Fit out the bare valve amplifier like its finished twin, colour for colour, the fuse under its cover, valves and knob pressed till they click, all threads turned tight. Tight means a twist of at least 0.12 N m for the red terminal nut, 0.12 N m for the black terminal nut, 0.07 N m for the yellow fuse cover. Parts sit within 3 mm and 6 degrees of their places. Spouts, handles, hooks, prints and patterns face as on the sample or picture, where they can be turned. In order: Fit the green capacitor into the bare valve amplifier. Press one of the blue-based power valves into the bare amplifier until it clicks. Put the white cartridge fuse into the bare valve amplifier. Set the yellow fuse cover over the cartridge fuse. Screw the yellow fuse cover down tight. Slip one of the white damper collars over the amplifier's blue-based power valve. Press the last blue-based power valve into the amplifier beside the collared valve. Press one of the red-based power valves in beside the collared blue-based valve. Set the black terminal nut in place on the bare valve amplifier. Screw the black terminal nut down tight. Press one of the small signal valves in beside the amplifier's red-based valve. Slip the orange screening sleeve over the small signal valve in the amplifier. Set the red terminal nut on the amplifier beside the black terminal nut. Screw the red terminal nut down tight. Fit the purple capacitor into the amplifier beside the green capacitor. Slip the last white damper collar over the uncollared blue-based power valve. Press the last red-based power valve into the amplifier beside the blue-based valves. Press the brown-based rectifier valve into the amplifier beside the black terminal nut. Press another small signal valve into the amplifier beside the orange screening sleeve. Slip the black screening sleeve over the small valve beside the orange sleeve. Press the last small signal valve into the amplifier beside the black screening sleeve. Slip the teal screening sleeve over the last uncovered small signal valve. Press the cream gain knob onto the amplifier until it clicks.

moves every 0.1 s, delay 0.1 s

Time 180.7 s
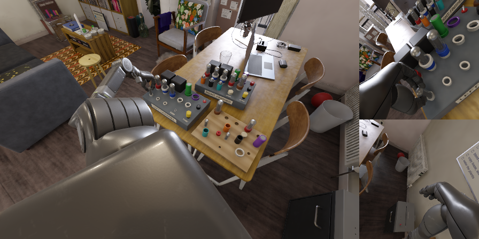C554 R642531255500600500586500551096t515488623i521606624m504606625r487607622l472604602e601523178 L451650414500600503424502435011t515467623i524441625m506441625r490457556l478458551e417601324 E558554

Lt504471487m499514493
Lt504470487m499515493
Lt504469486i496515494
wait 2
L499508498499500500500t502484494i499508497m500508496
L500502499500500500500t501500500i501500500m500501500
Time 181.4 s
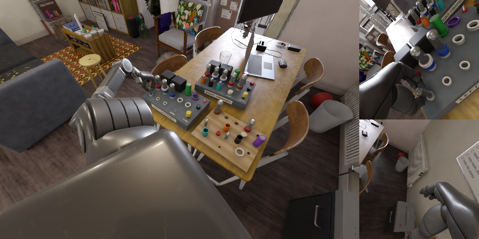C554 R642531255500600500586500551096t515488623i521606624m504606625r487607622l472604602e601523179 L450650414500600503424503435011t515467623i523440625m506441624r490457556l478458551e417602324 E558554

L501500499t500501500i501500500m500499500
L501500499t500501500i500499500m500499500
L500499499t500501500i500498500m500498500
L500497498t500502500i500497500m500497500
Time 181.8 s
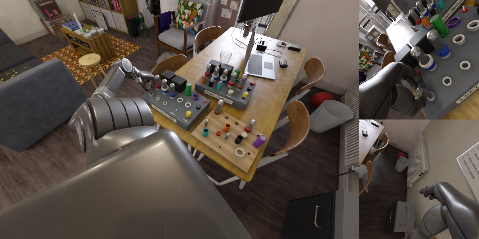C554 R642530255500600500586500551096t515488623i521606624m504606625r487607622l472604602e602523177 L451650413501600503424503435015t515469623i525439625m506439625r490457556l478458551e417602322 E558554

L501488499t500506500i499493500m500492500r500501502l501502502
L502477499t500504501i499495500m500494500l501502503
L505462497t500508501i499492500m500491500r500502506l500502505
L511453493t500508501i500492501m500492501r500501504l500501504
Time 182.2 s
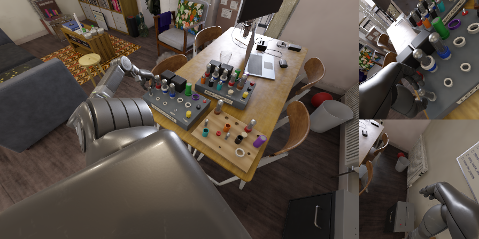C554 R642530254500600500586500551096t515488623i521606624m504606625r487607622l472604602e601523177 L451646413501600503424503435026t515473623i524433625m506432625r490458558l479460553e416600322 E558554

L524456487500501500500
L537468480499502500500i500497500r500500502l501500502
L546484476499503500500
L551497474r500500502l500500502
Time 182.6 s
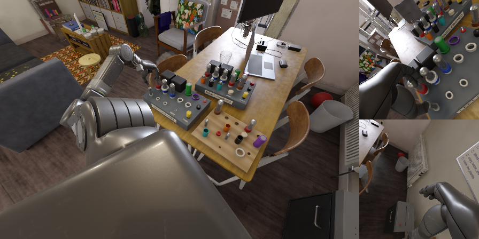C554 R642530254500600500586500551096t515488623i521606624m504606625r487607622l472604602e602523177 L459630408500600503424503436041t514481624i524425626m506425625r490459562l479461557e413597322 E558554

L551506473499502500500r500500502l500500502e504505499
L551510473499503500500r500500502
L550512473
L550512473500502499500
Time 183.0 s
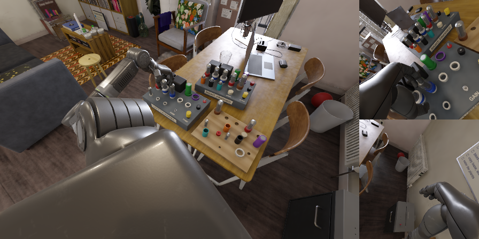C554 R642531255500600500586500551096t515488623i521606624m504606625r487607622l472604602e601523177 L479631397500600502421501438042t515481624i524425625m506425625r490459565l479461559e414599322 E558554

L550512473500502500500
L550511473500503500500
L550511474r500501501
L550512473499502499500
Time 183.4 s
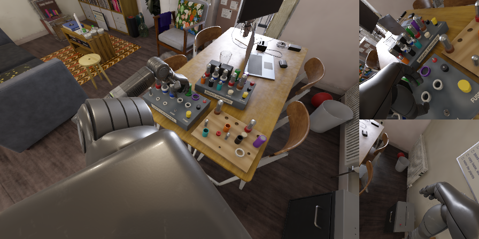C554 R642531255500600500586500551096t515488623i521606624m504606625r487607622l472604602e601523177 L499637386500600502420501441042t515481624i524425625m506425625r490459565l479461560e420603324 E558554

L550513473499503499500
L549512473
L550512473500502500500
L550512473500502500500
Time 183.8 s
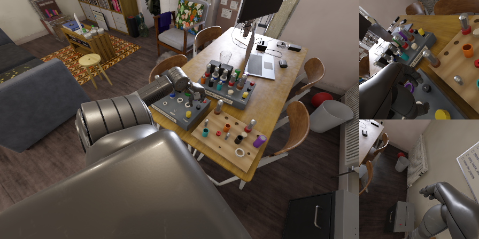C554 R642531255500600500586500551096t515488623i521606624m504606625r487607622l472604602e601523177 L519642375500600501418501443042t515481624i524425625m506425625r490460566l479461560e430608327 E558554

L549512474500503500500
L549512474
L549513473499502500500
L547514474499502499500
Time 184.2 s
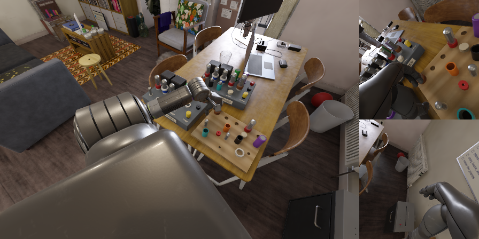C554 R642531255500600500586500551096t515488623i521606624m504606625r487607622l472604602e601523177 L539647364500600501416500446042t515481624i524425625m506425625r490460566l479461560e445616328 E558554

L541514477500503499500
L534514481
L522512487500501500500
L513510492
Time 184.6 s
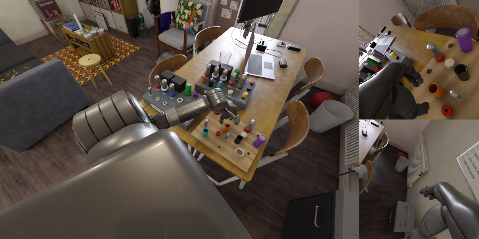C554 R642531255500600500586500551096t515488623i521606624m504606625r487607622l472604602e601523178 L555654355500600500414500449042t515481624i524425625m506425625r490460566l479461560e460621324 E558554

L505505497
hold
hold
hold
hold
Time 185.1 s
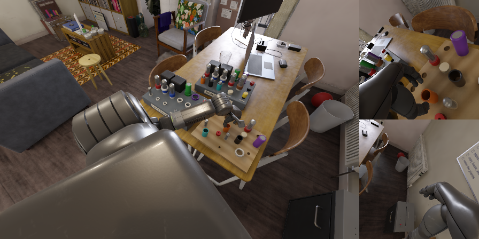C554 R642531255500600500586500551096t515488623i521606624m504606625r487607622l472604602e601523178 L559656353500600500414500449042t515481624i524425625m506425625r490460566l479461560e463623323 E558554

L498500500
L497500500
hold
L498499500
hold
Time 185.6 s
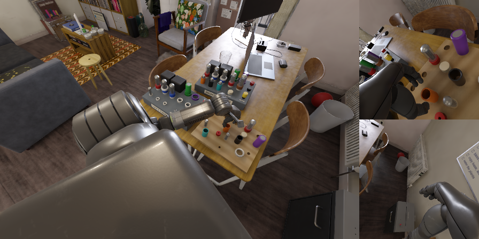C554 R642531255500600500586500551096t515488623i521606624m504606625r487607622l472604602e601523178 L559657353500600500414500449042t515481624i524425625m506425625r490460566l479461560e463623323 E558554

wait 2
L499504500
L499510500
L499515499
L500515499t500497500i500502500m500503500
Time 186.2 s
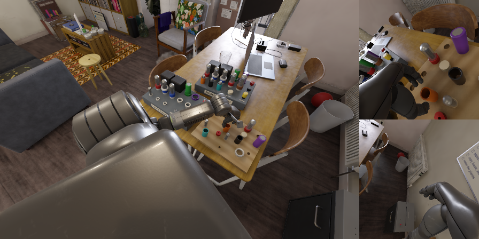C554 R642531255500600500586500551096t515488623i521606624m504606625r487607622l472604602e601523178 L558659353500600500414500449042t515481624i524425625m506425625r490460566l479461560e462623322 E558554

L500511499t500492500i500508500m500509500
L499507499t500494500i500506500m500506500
Lt501489498i500505499m500505498r500500498l500500499
Lt500499500i500501500m500502500r500499500l501500500
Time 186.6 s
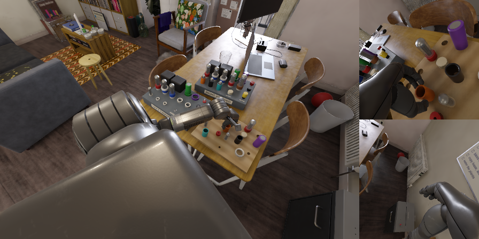C554 R642531255500600500586500551096t515488623i521606624m504606625r487607622l472604602e601523178 L559664353500600500414500449029t515476624i524431625m506431626r490460566l479461560e462624321 E558554

L500499500t500501500m501500500
Lt501486496i499508498m500508497r500500499l500500499
Lt503469489i498515496m500515494r500500497l500500497
L499497499t505462483i498519494m499519492
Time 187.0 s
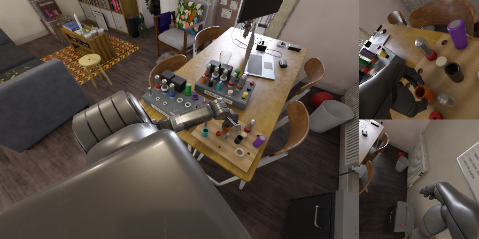C554 R642531255500600500586500551096t515488623i521606624m504606625r487607622l472604602e601523178 L559664353500600500414500449026t515473624i524432625m506433625r490460566l479461559e462624321 E558554

L498488500r500500497l501499497
L494477502t505463483i497520493m499520492r500500497
L485466508500499500500t505465484l501499498
L473461513500498500500t504468486i497519494m499518492r500500497l500500498
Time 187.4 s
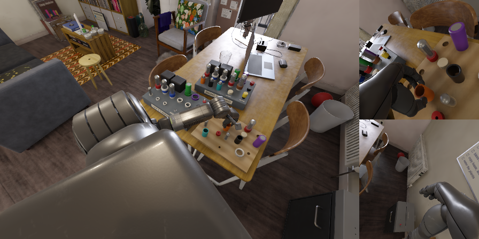C554 R642531255500600500586500551096t515488623i521606624m504606625r487607622l472604602e601523178 L558660353500600500414500449022t515470623i524433625m506433625r490460562l479460555e461623322 E558554

L462464519500496500500t504471488i497516495m499516493l500500498
L455472523500496500500t503473490i498515495m500514494r500499497l500500498
L450480525500496500500t503475491i498514496m501513495l500499498
L448484526500496500500t503477492i498513496m501512495r499499498e459485503
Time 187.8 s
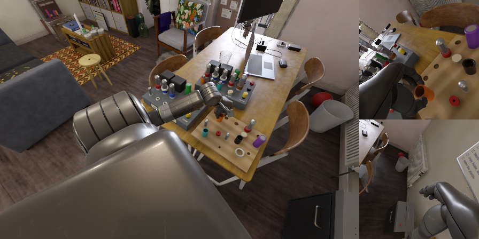C554 R642531255500600500586500551096t515488623i521606624m504606625r487607622l472604602e601523177 L545647361500600500417500445022t515471624i524433625m505434625r491459559l479460553e451618327 E558554

L448487526500495500500t503478492r499499498
L449489526500495500500t503478493i498512497m499511496l500499499
L449489526500495500500t502479493i498511497r500499499
L448489527500495501500r500499499
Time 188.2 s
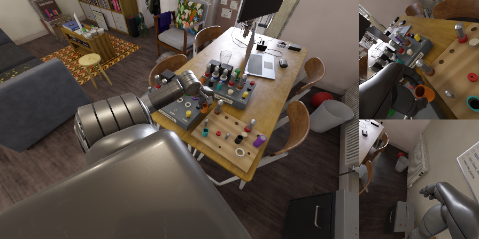C554 R642530255500600500586500551096t515488623i521606624m504606625r487607622l472604602e601523178 L524641372501600500420501440023t515472624i524433625m506434625r490458556l478459551e435611328 E558554

L448489527500495501500
L448489527500495501500t502477492i498512496r500499500
L448489526500495500500t503476492i498513496m500512495
L449489526500496500500
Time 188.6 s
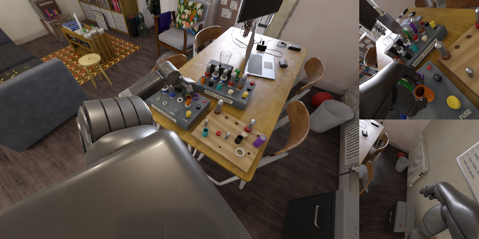C554 R642530255500600500586500551096t515488623i521606624m504606625r487607622l472604602e601523178 L503637383500600500425500434023t515472624i524433625m506434625r490457556l478458551e422605325 E558554

L449489526500496501500t503475491m500513495
L448488526500495501500
L448488526500495501500
L448489526500495500500
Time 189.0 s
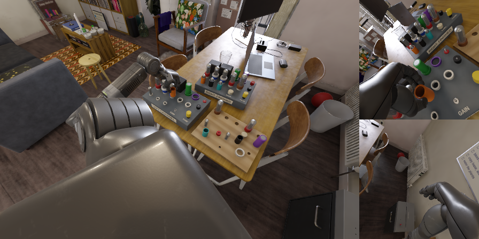C554 R642530255500600500586500551096t515488623i521606624m504606625r487607622l472604602e601523178 L483633395500600500429500430023t515472624i523433625m506434625r490457556l478458551e415601322 E558554

L449491526500495500500
L451493525500495501500
L455498524501496501500
L461503521501496501500
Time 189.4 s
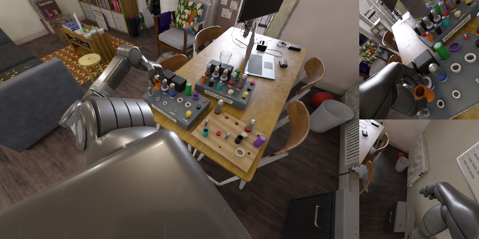C554 R642530255500600500586500551096t515488623i521606624m504606625r487607622l472604602e601523178 L462630406500600499434500425023t515472624i523433625m506434625r490457556l478458551e412598321 E558554

L473509513
L485511507
L495509502
L499505500
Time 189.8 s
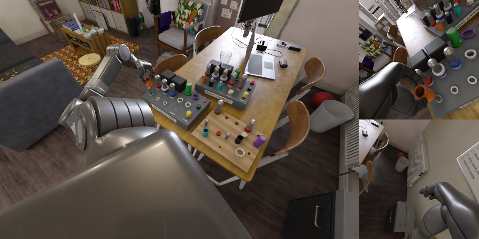C554 R642530254500600500586500551096t515488623i521606624m504606625r487607622l472604602e602523177 L450633413500600500436500423023t515472624i523433625m506434625r490457556l478458551e413597322 E558554

L501502499500499500500
hold
hold
hold
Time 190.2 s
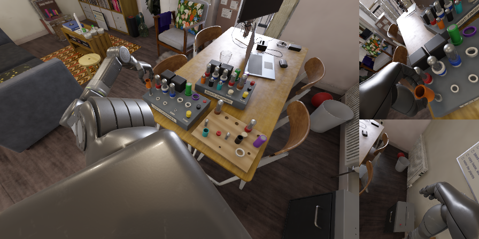C554 R642530254500600500586500551096t515488623i521606624m504606625r487607622l472604602e601523177 L450635413500600500437500422023t515472624i523433625m506434625r490457556l478458551e413597322 E558554

hold
hold
L502498499
hold
L502498499
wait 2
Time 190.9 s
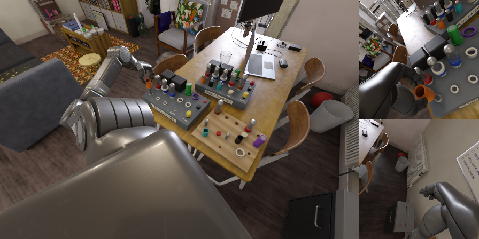C554 R642530254500600500586500551096t515488623i521606624m504606625r487607622l472604602e601523177 L450634413500600500437500422023t515472624i523433625m506434625r490457556l478458551e413597322 E558554

hold
L501501499500500499500
L500504500500500498500
L500506500
L500507500
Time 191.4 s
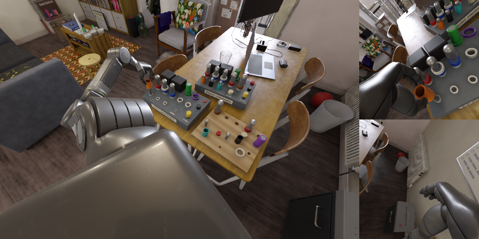C554 R642530254500600500586500551096t515488623i521606624m504606625r487607622l472604602e601523177 L450636413502600500437501422023t515472624i523433625m506434625r490457556l478458551e413598322 E558554

L501511499
L501516499
L501518499501500500500
L500518499
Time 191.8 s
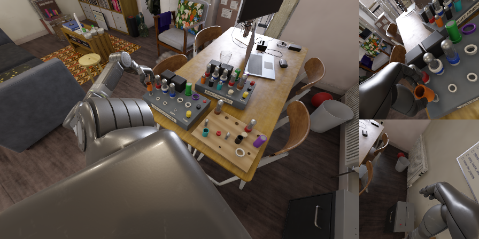C554 R642530254500600500586500551096t515488623i521606624m504606625r487607622l472604602e601523177 L451641413502600500437501422023t515472624i523433625m506434625r490457556l478458551e414599321 E558554

L500519499t502475491m500512495
L500519499
L501514500
L501509499
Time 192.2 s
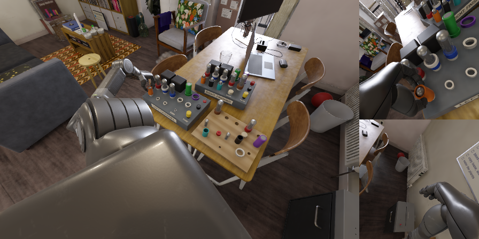C554 R642530254500600500586500551096t515488623i521606624m504606625r487607622l472604602e601523177 L450649413502600500437502422023t515472624i523433625m506434625r490457556l478458551e416602320 E558554

L501506499
L500506498
L499507498
L499508498
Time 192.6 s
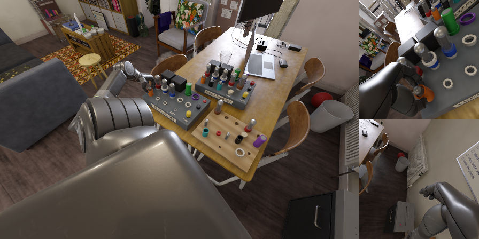C554 R642530254500600500586500551096t515488623i521606624m504606625r487607622l472604602e601523178 L450652413502600501437502422023t514472624i523433625m506434625r490457556l478458551e417603320 E558554

hold
L500506498
Lt503474491i498514496m500513495
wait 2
L500503499t501486496i499507498m500507498
L501501499500500500500t499500500i500501500m500501500
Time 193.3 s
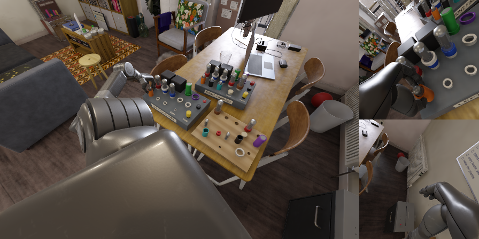C554 R642530255500600500586500551096t515488623i521606624m504606625r487607622l472604602e601523178 L450652414502600501437502422023t514471624i523434625m506434625r490457556l478458551e417604320 E558554

L501500499t500501500i500499500m500499500
L500500498t500501500i500498500m500498500
L500499498t500501500i500497500m500498500
L500496498t500502500i500497500m500497500
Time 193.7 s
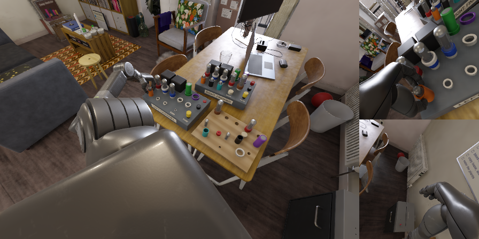C554 R642530255500600500586500551096t515488623i521606624m504606625r487607622l472604602e601523178 L451652413502600502437503422027t514474624i524432625m506432625r490457556l478458551e417604320 E558554

L501487499t501507500i500494500m500493500r500502503l500501503
L502476499t501504500i500497500m500495500r500503503
L505462497i499500500m500499500r500503503l500501503
L510456493i500502500r500502503l500500503
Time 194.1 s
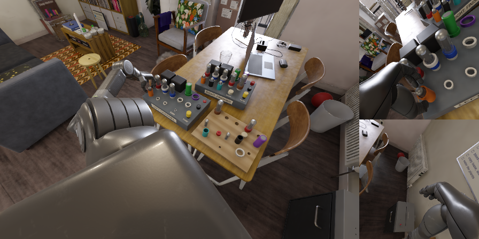C554 R642530254500600500586500551096t515488623i521606624m504606625r487607622l472604602e601523177 L451648413502600502437503422038t515479624i524426625m506426625r490459558l478459553e416603319 E558554

L523460485i500501500r500499505l501501505
L536472477r500499504
L545487470r500499503l501501503
L548497469499500500500r500500502
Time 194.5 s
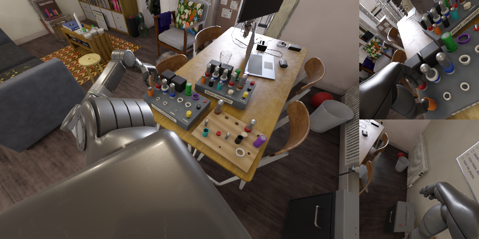C554 R642530254500600500586500551096t515488623i521606624m504606625r487607622l472604602e602523177 L459633407502600502437503422036t515479624i524428625m506427625r490460563l479460558e413600319 E558554

L549504468r500500502
L548507469
L547509469
L548509468500500500500
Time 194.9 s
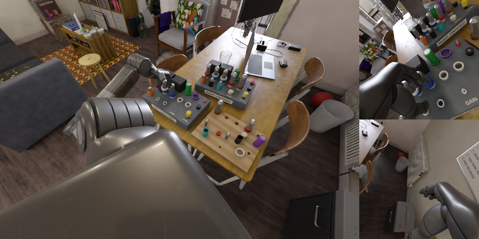C554 R642530255500600500586500551096t515488623i521606624m504606625r487607622l472604602e601523178 L477634394502600501437502422036t515479624i524428625m506427625r490460566l479461559e415604316 E558554

L548508468
L548508468
L549509468499501500500
L548509469
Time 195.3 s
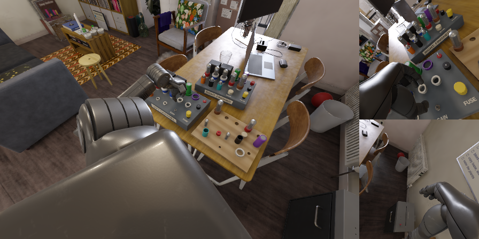C554 R642530255500600500586500551096t515488623i521606624m504606625r487607622l472604602e601523178 L496638381501600501437502422036t515479624i524428625m506427625r490460566l479461559e421610316 E558554

L547509469
L547509469500500501500
L548509468
L548509469
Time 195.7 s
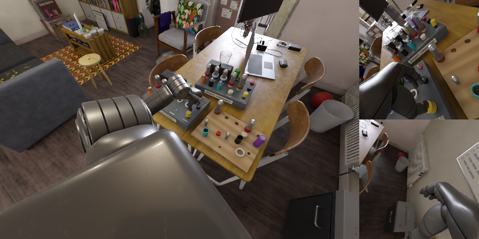C554 R642530255500600500586500551096t515488623i521606624m504606625r487607622l472604602e601523178 L515642368501600500437501423036t515479624i524428625m506427625r490460566l479461559e431616317 E558554

L547511469
L546514469
L542521471
L539526473
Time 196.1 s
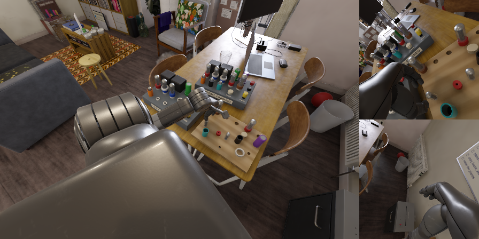C554 R642530255500600500586500551096t515488623i521606624m504606625r487607622l472604602e601523178 L534647356500600500437500422036t515479624i524428625m506427625r490460566l479461559e447624315 E558554

L529530480
L519531487
L509526493
L503518497
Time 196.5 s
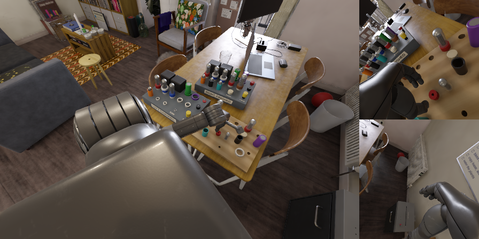C554 R642531255500600500586500551096t515488623i521606624m504606625r487607622l472604602e601523178 L546659347500600500437500423036t515479624i524428625m506427625r490460566l479461559e456628309 E558554

L500509499
L499503500
hold
hold
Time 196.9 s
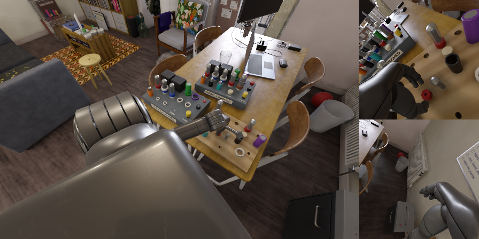C554 R642530255500600500586500551096t515488623i521606624m504606625r487607622l472604602e601523178 L547664346500600500437500423036t515479624i524428625m506427625r490460566l479461559e456629307 E558554

hold
hold
L498499501
hold
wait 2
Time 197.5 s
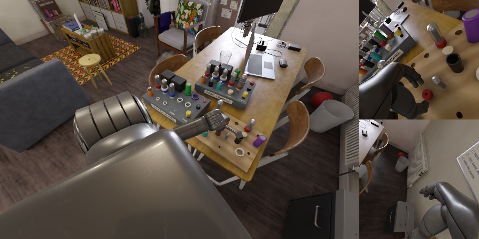C554 R642530255500600500586500551096t515488623i521606624m504606625r487607622l472604602e601523178 L547664347500600500437500423036t515479624i524428625m506427625r490460566l479461559e456629307 E558554

L499504500
L499509500
L499513499
L499513499t500499500i500502500m500502500
L499511499t500493500i500508500m500508500
